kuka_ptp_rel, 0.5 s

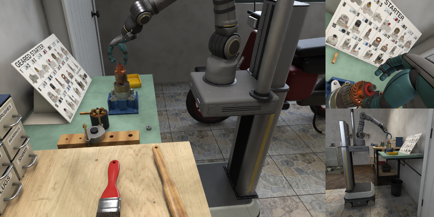R joints -28 5 -21 115 -36 35 63, 496 3 1045, 0 0 -100, 86 -50 0, 45, tips 13 11 104, 20 68 105, 6 68 105. Torso joints 578. Base. Camera 406 919 1379, -8 -84 -53, -100 10 0

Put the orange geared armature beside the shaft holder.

PTP_REL {A1 -0.07, A2 2.05, A3 -0.32, A4 1.67, A5 -2.15, A6 -3.20, A7 3.21}
GRIP(45.0)
